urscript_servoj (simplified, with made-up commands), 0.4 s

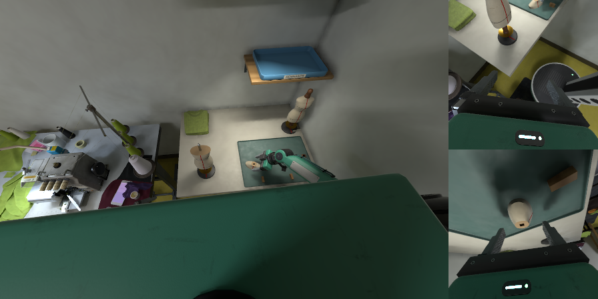R joints 7 39 -38 83 67 -44 -56, 484 -258 54, 24 51 -83, -90 43 0, 83. L joints -49 21 11 127 61 -56 101, 247 254 206, 39 -54 -74, -89 -42 -16, 110. Torso joints 900. Base. Camera 117 -25 916, 49 -5 -87, -12 -99 -1
right: servoj([0.1223, 0.6723, -0.6676, 1.4487, 1.1671, -0.7676, -0.9788])
right: rq_move(64)
left: servoj([-0.8476, 0.3667, 0.1950, 2.2181, 1.0711, -0.9791, 1.7599])
left: rq_move(0)
set_torso([0.900])
set_base([0.000, 0.000, 0.0000])

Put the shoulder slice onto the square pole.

right: servoj([0.1469, 0.6115, -0.6850, 1.3442, 1.1810, -0.7396, -1.0433])
right: rq_move(70)
set_base([0.000, 0.000, 0.0001])
